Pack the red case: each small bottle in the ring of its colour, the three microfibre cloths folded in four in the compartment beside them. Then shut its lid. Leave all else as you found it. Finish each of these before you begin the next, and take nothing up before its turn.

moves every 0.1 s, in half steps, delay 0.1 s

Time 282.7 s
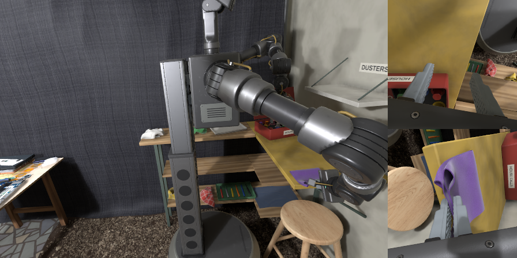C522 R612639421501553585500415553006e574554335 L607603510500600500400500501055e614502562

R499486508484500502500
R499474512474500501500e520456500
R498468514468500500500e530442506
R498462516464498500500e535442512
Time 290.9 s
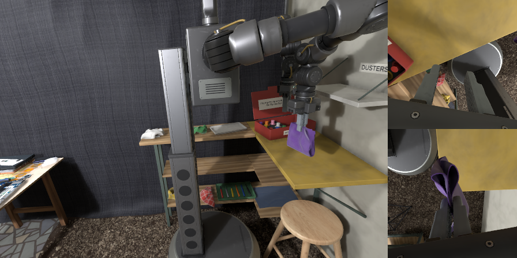C522 R602587439500600500599500517005e612486388 L608580490499600499438499422037e617481543

R500498504 L500500504 B500500537
B500500546
L498500504500498500500 B500500556
R500500502 B500500563
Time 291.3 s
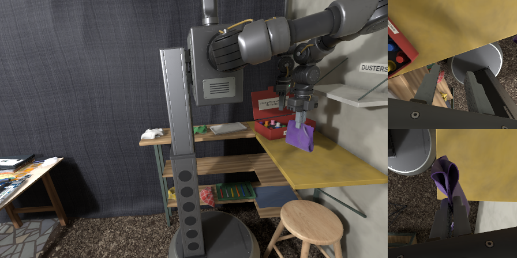C522 R605587449500600500596500527005e620486399 L606580500499600499446499416037e610481554

R500500502 B500500569
L500498502 B500500575
B500500579
B500500581
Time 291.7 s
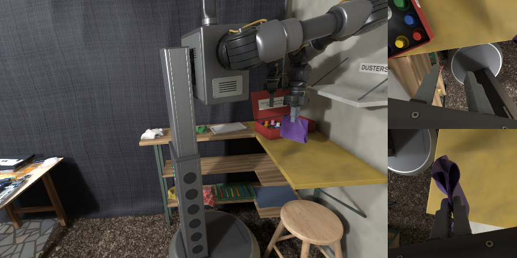C522 R609587470500600500589500545005e632486424 L599580520499600499464499407037e592481573

B500500583
L498500500 B500500584
B500500583
L499508510500500500500 B500500581
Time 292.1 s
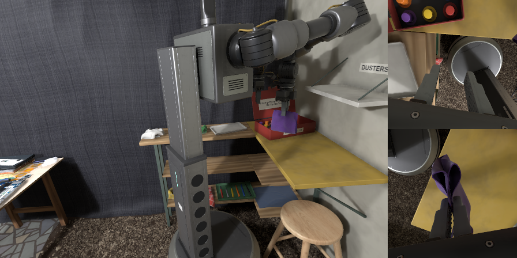C522 R607586492500600500576500565005e640486455 L586579539500600499487499401037e566481591

R490506529 B502500576
L477510544 B501500568
B500500560
B501500555
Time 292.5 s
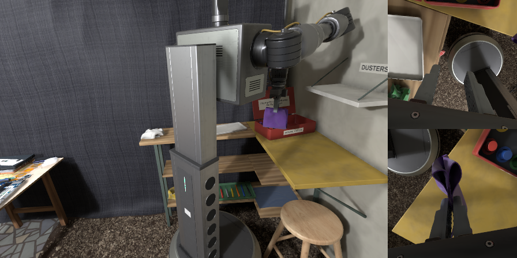C522 R603587513498600501561500579005e636485492 L573580554499600500508500400037e534482608

B504500552
B503500539
R581526463 L583508464 B501500521
R575518445 B500500507
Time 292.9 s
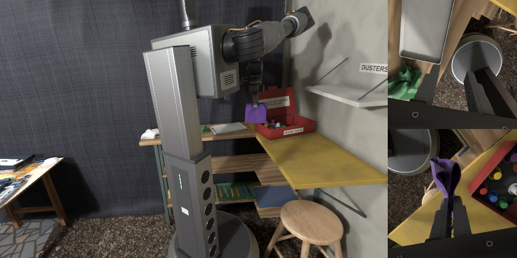C522 R585585534504600498549500587005e641487501 L549580571503600496522496403037e525482603

R544502435 L542488433
R512496453506502501500 L508488451
hold
R465488526
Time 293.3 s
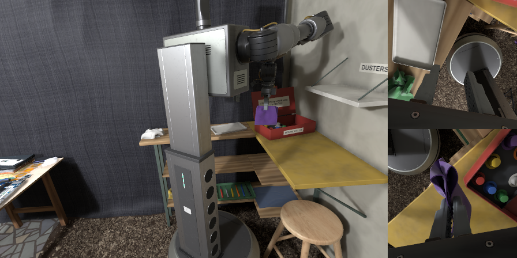C522 R598588526498600501549500587005e646488496 L563581562498600500523501403037e531481598

hold
hold
hold
hold
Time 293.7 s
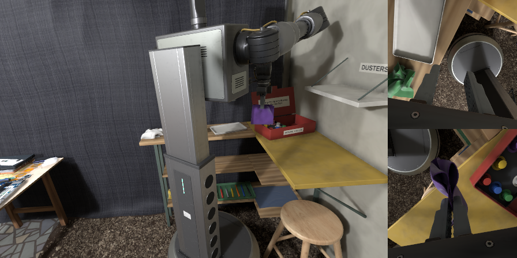C522 R591586527501600501548499588005e640487503 L555579563501600500523500403037e522483604

hold
hold
R507498455 L507490455506500501500 B499500500
hold
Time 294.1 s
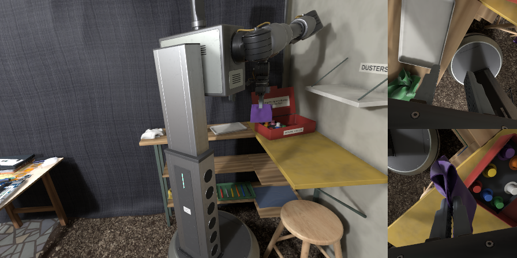C522 R593587533500600498548501587005e643487499 L557581569500600498523498403037e527481601

L501500506
hold
hold
hold
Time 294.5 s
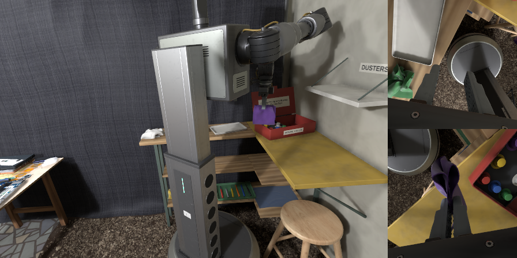C522 R593586524500600502548498587005e641487501 L558579561500600501523501403037e524482603

hold
hold
hold
hold
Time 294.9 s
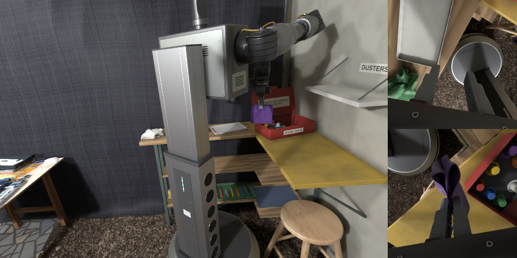C522 R591587532501600499548501588005e640488503 L555581569501600498524498403037e522483605

hold
hold
hold
hold
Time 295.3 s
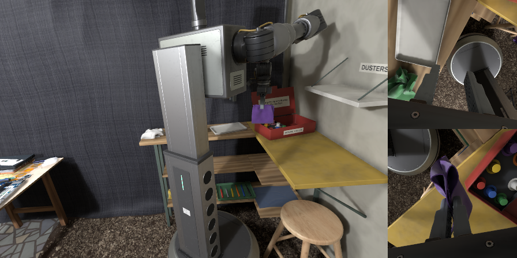C522 R593587528500600500549500587005e644487499 L557580565500600499523499403037e527481601

hold
hold
hold
hold
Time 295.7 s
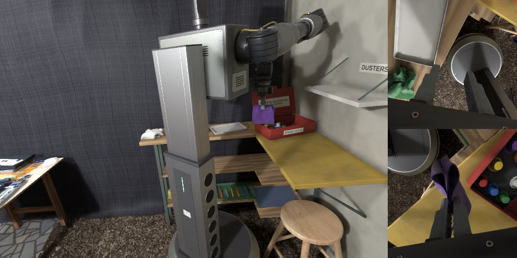C522 R593587528500600501548499587005e641487501 L557580564500600500523500403037e524482603

hold
hold
hold
hold
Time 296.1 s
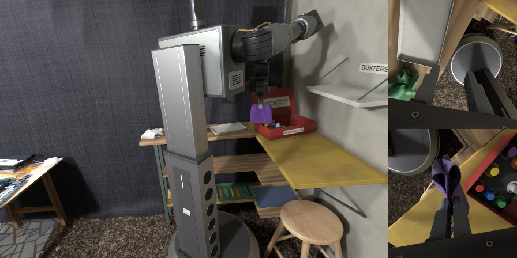C522 R591587532501600499548501587005e643487500 L556581568501600498524498403037e526481602

hold
hold
hold
hold
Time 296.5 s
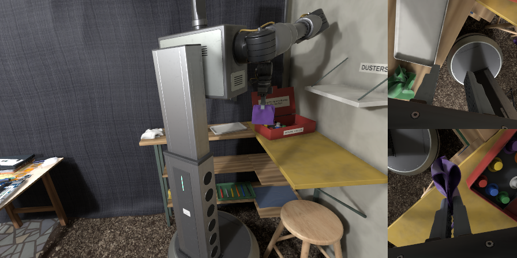C522 R593587528500600501549499587005e643487499 L557580564500600500523500403037e527481601

hold
hold
hold
hold
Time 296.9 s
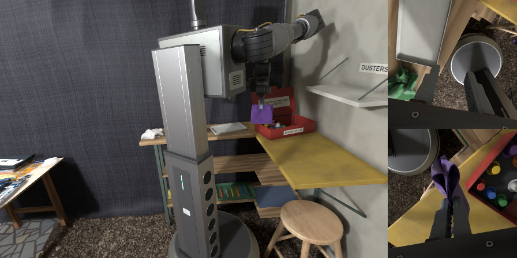C522 R592587530500600499548500588005e643487499 L556581567500600499524498403037e527481601

hold
hold
hold
hold
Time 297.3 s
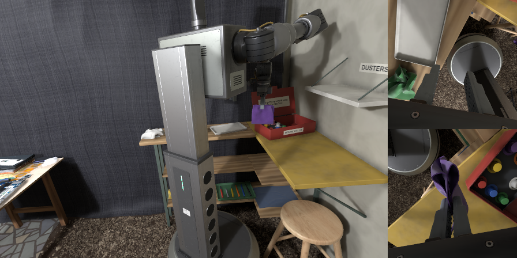C522 R593587529500600500548500587005e643487499 L557580565500600499524499403037e527481601

hold
hold
hold
hold
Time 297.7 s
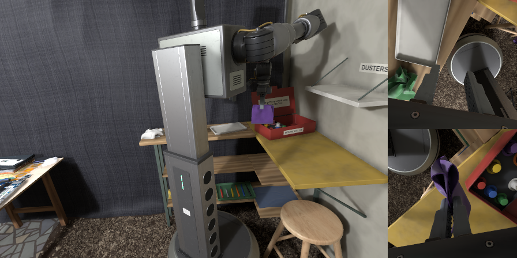C522 R593587529500600500548500587005e643487499 L557580566500600499524499403037e527481601

hold
hold
hold
hold
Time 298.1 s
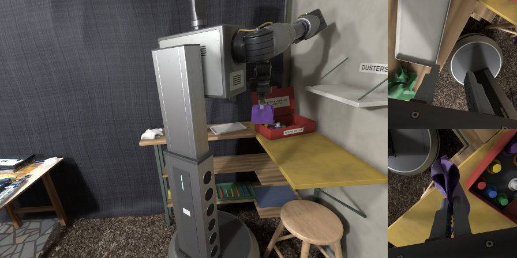C522 R592587529500600500548500587005e643487499 L557580566500600499524499403037e527481601

hold
hold
hold
hold
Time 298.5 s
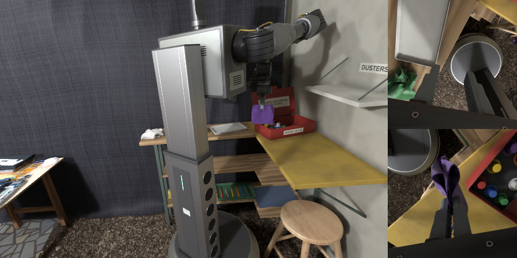C522 R592587529500600500548500587005e643487499 L557580565500600499524499403037e527481601

hold
hold
hold
hold
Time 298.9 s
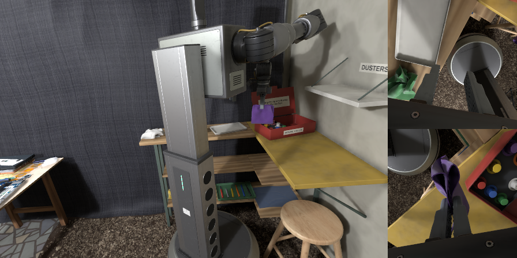C522 R592587529500600500548500587005e643487499 L557580566500600499524499403037e527481601

hold
R511504507500506500500
R520504515500514500500
R530504522500524498500
R535504528500530498500
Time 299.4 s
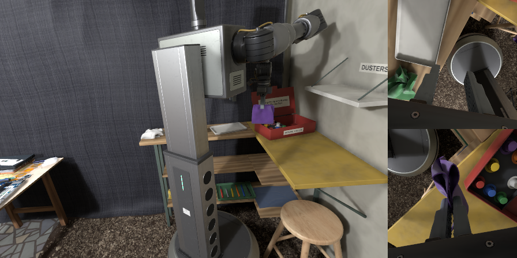C522 R594587531500600500552500585005e644488498 L557580566500600499524499403037e527481601

R537504531502534498500
R538504533502534498500
R538504533502534498500
R538504533502534500500
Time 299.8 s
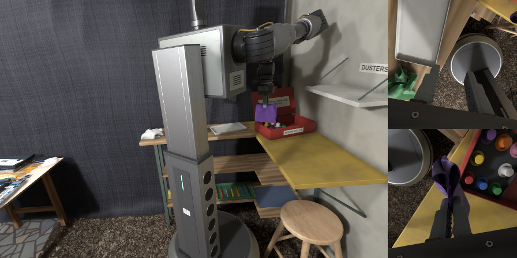C522 R600587537502600500570498571005e644488497 L557580566500600499524499403037e527481601

R538504533502534498500
R538504533502534498500
R537504531502534498500e464490548
R539506531500534498500
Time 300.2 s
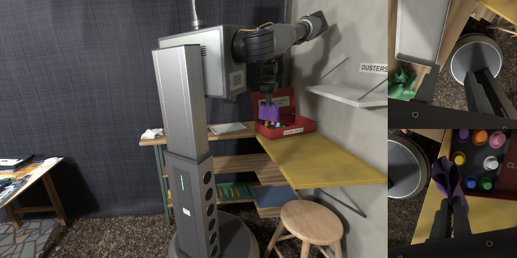C522 R607587544503600501585497552005e645490497 L557580566500600499524499403037e527481601

R539506529500534498500
R539506527502534498500
R541506525502534498500
R543508525502532498500
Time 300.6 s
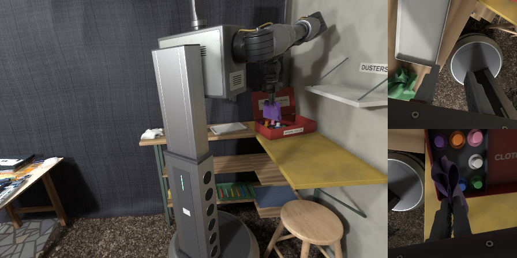C522 R615588550504600501595496530005e644490499 L557580566500600499524499403037e527481601

R547510526502524498500
R553510527502514496500
R559512525501504494500
R564516524501498494500
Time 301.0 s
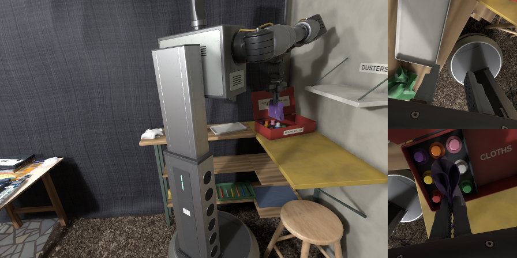C522 R624589555506600501599494513005e644493499 L557580566500600499524499403037e527481601

R566518520501494494500e464500548
R568518518501494494500e466500544
R571518517503494494500e466502544
R569518514503496494500
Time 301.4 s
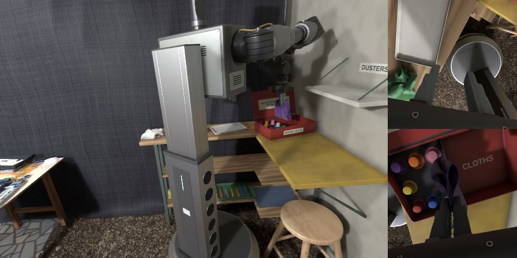C522 R637592560510600501598490515005e643494502 L557580566500600499524499403037e527481601

R569518516503496494500
R569518516501496494500 L504502500
R568518518501496494500
R567518516501496494500e466528544
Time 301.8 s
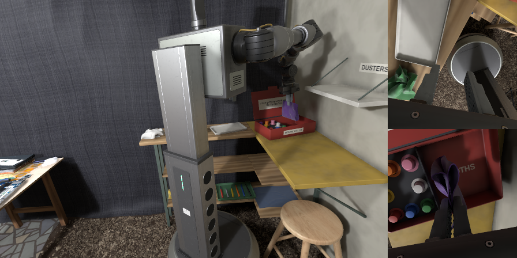C522 R650595563513599503597486518005e642498504 L557580565500600499524499403037e527481601

R555516515503496494500
R539514509
R522506505500498498500
R508504499
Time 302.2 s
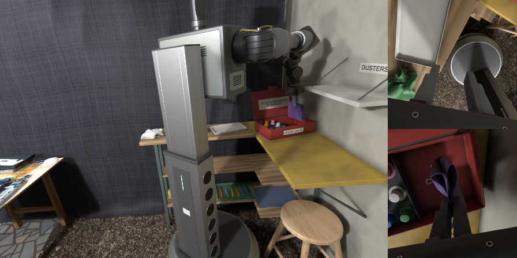C522 R661598567516599504596483521005e640503506 L557580566500600499524499403037e527481601

hold
hold
hold
hold
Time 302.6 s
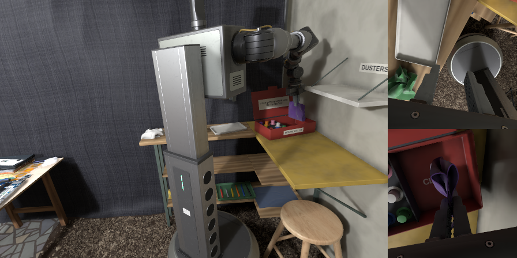C522 R662598567517599504596483521005e640504507 L557580566500600499524499403037e527481601

hold
R504506498
R506506499
hold
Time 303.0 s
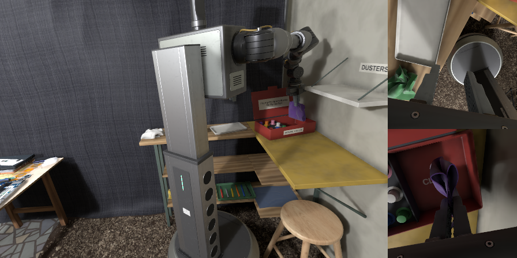C522 R662598567517599504596483521005e640504507 L557580566500600499524499403037e527481601

hold
R502504498
hold
hold
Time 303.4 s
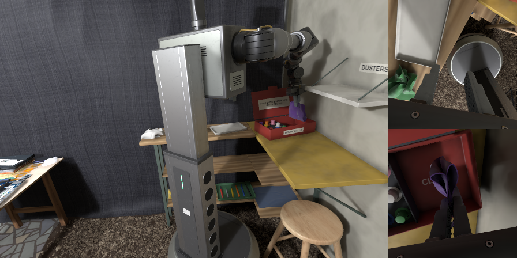C522 R663598567517599504596483521005e639504507 L557580566500600499524499403037e527481601

hold
R506510501500500498500
R510518501500500496500
R516530502501500494500
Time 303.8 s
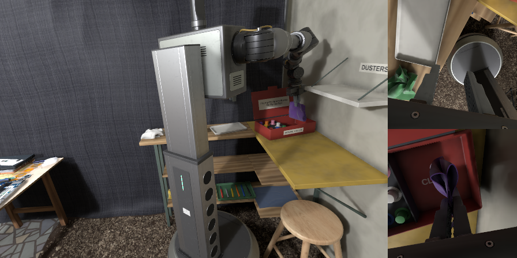C522 R663599567517598504596482521005e639505507 L557580566500600499524499403037e527481601

R520536502503500492500
R522540503503500492500
R524540505503500490500
R522540505503500490500e468534532
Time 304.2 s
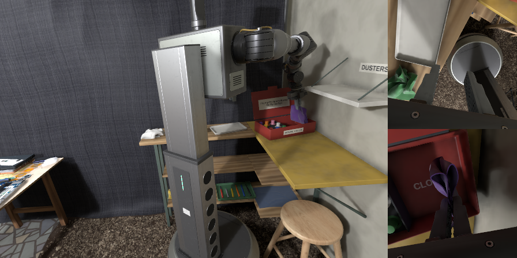C522 R666605567522597505595477521005e638510508 L557580566500600499524499403037e527481601

R522538505501500490500e464538530
R516536500501500492500e466528530
R510534499501500494500
R500528498502500496500
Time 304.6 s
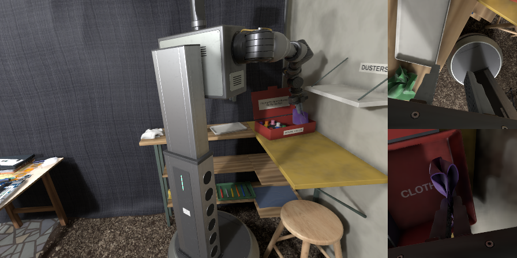C522 R670612568528596506594471520005e636518509 L557580566500600499524499403037e527481601

R490524497
R484518496
R481518494
R479520493e481506520
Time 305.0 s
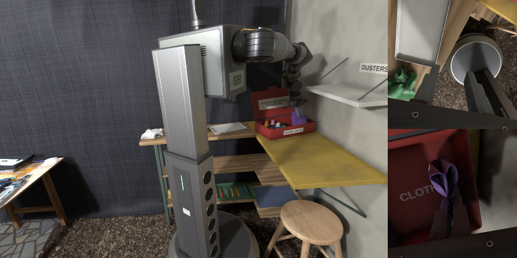C522 R668616568530595507593469520005e636520509 L557580566500600499524499403037e527481601

R479520493e481510520
R479520493e479506522
R480518496500500502500e477504525
R480520496
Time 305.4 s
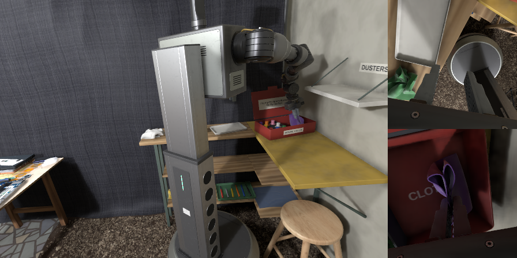C522 R664620567530595507593469520005e637522507 L557580566500600499524499403037e527481601

R481522494
R481522494500500502500
R482522496
R482522496500500502500
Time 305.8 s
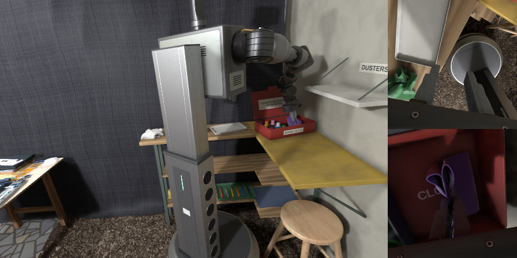C522 R659623566529595506593470520005e637525507 L557580566500600499524499403037e527481601

R482524496
R484526496500500502500
R484526496
R486524496500500504500
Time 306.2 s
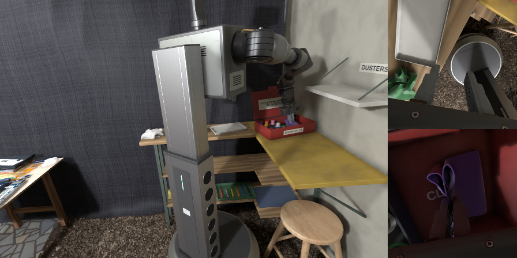C522 R656627565528596506594471520005e636527507 L557580566500600499524499403037e527481601

R486524496
R489526495500500504500
R491524495500500504500
R494520497499500506500
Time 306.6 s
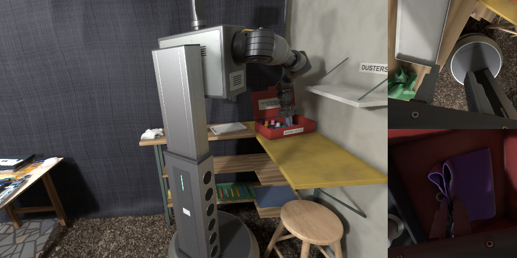C522 R652632564526596506594473520005e635530507 L557580566500600499524499403037e527481601

R496516498
hold
hold
R502504500
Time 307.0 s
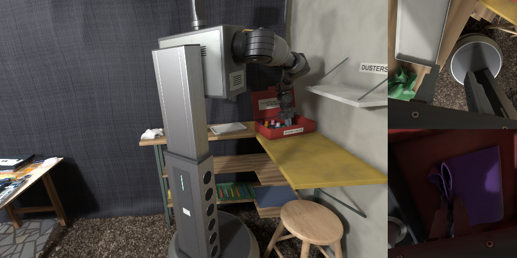C522 R651635564524597505595476521005e634532507 L557580566500600499524499403037e527481601

hold
hold
R500504498500500504500
R498504498499500506511
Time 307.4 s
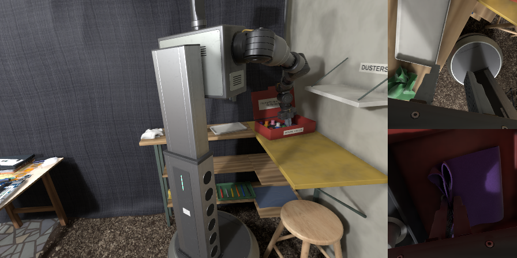C522 R651635564524597505595476521005e633532507 L557580566500600499524499403037e527481601

R498504498497500506500
R496504498497500506519
R496502498499500508500
R496502498499500508500
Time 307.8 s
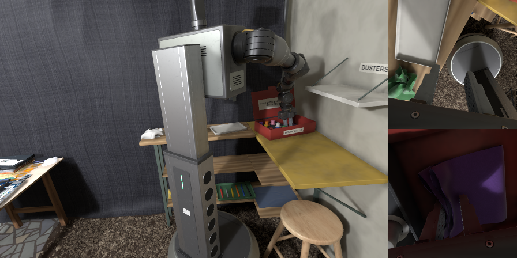C522 R650635564520598504596480521024e633533508 L557580566500600499524499403037e527481601

hold
hold
hold
hold
R500496500
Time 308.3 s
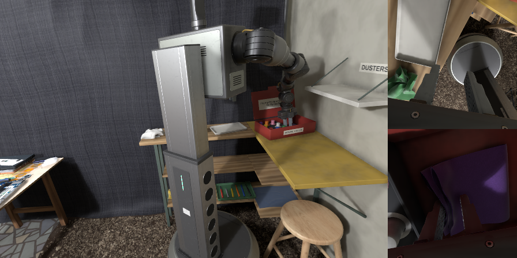C522 R650635564517599504596483521024e633533508 L557580566500600499524499403037e527481601

R500488498500500502500
R500478498499500506500
R498472498499500508500
R498466498499500506500
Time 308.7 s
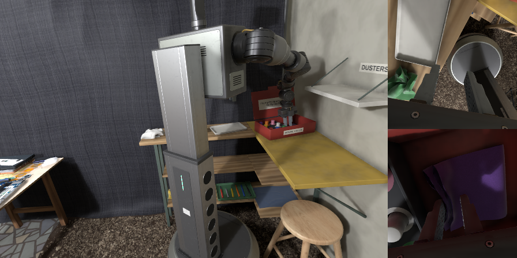C522 R649631564514599503597485521024e634531507 L557580566500600499524499403037e527481601

R498468498497500506500
R498474498497500506500
R500482500
R500492498500500502500
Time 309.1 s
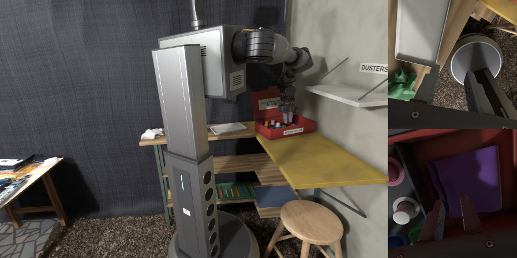C522 R649624563511599502597489521024e637526506 L557580566500600499524499403037e527481601

hold
hold
hold
R498488498500498502500
R495472495500496502500e489462525
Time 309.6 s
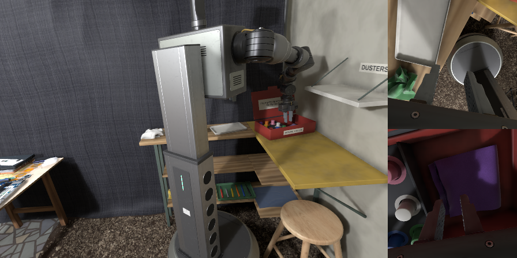C522 R648623563510599502597489521024e637525506 L557580566500600499524499403037e527481601

R493452493500492502500e498450516
R489440491500488502500e500442514
R487432490500488504500
R483430490500488504500
